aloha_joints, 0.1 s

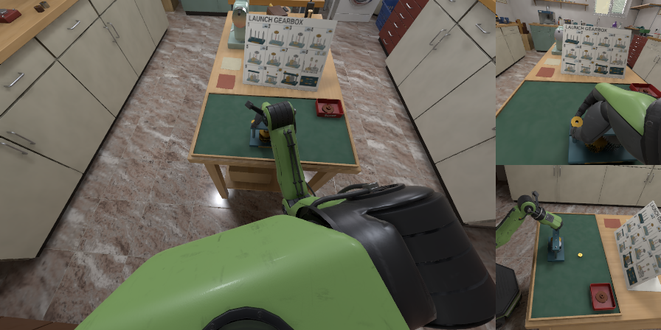R joints 12 5 122 -92 51, 535 -173 126, 26 38 -89, 77 -64 -5, 8, tips 14 31 124, 16 64 125, 7 44 65, -10 41 57. Torso joints 685. Base. Camera 110 -19 639, 43 -13 -89, -29 -96 0
[0.212, 0.095, 2.124, -1.599, 0.882, 0.08, 0.014, 0.031, 0.124, 0.016, 0.064, 0.125, 0.007, 0.044, 0.065, -0.010, 0.041, 0.057, 0.685, 0.000, 0.000, 0.000]

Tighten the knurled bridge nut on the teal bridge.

[0.174, 0.105, 2.143, -1.557, 1.064, 0.00, 0.015, 0.032, 0.123, 0.016, 0.062, 0.125, 0.007, 0.044, 0.067, -0.010, 0.040, 0.058, 0.685, 0.000, 0.000, 0.000]
